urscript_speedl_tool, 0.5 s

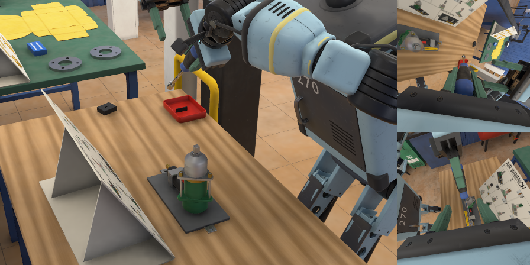R -42 427 1147, 31 71 -63, -90 0 -44, 60. L -5 456 1069, -33 70 63, -32 -71 63, 29. Base. Camera 849, 1 51 86, 100 -2 0

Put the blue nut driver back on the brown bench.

speedl(in_tool([0.005, -0.001, 0.097, 0.01, 0.02, -0.02]), a=5) # right
rq_move(128) # right
speedl(in_tool([0.000, 0.000, 0.000, 0.00, 0.00, 0.00]), a=5) # left
rq_move(255) # left
set_base([0.000, 0.000, 0.000])
